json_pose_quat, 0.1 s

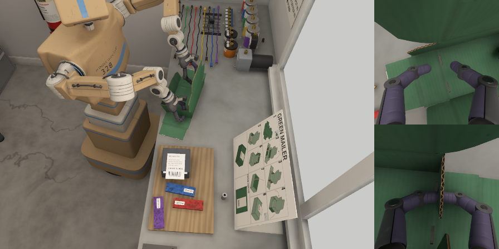R 514 -93 1, 53 4 -84, 7 -100 0, 0, tips 0 -4 127, 0 12 127. L 500 109 71, 48 -16 -86, -22 -97 6, 32, tips 0 32 145, 0 -17 140. Base. Camera 738 -817 1101, -15 52 -84, 95 30 2
{"right": {"position": [0.514, -0.093, 0.001], "rotation": [0.010, -0.960, -0.033, -0.279], "gripper": 0.000, "thumb": [0.000, -0.004, 0.127], "index": [0.000, 0.012, 0.127]}, "left": {"position": [0.500, 0.109, 0.071], "rotation": [0.056, 0.961, -0.098, 0.254], "gripper": 0.032, "thumb": [0.000, 0.032, 0.145], "index": [0.000, -0.017, 0.140]}, "base": [0.000, 0.000, 0.000]}

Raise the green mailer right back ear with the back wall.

{"right": {"position": [0.513, -0.093, -0.007], "rotation": [0.010, -0.961, -0.034, -0.275], "thumb": [0.000, 0.005, 0.122], "index": [0.000, -0.004, 0.119]}, "left": {"position": [0.502, 0.110, 0.072], "rotation": [0.064, 0.957, -0.106, 0.261], "gripper": 0.048, "thumb": [0.000, 0.034, 0.134], "index": [0.000, -0.029, 0.131]}}
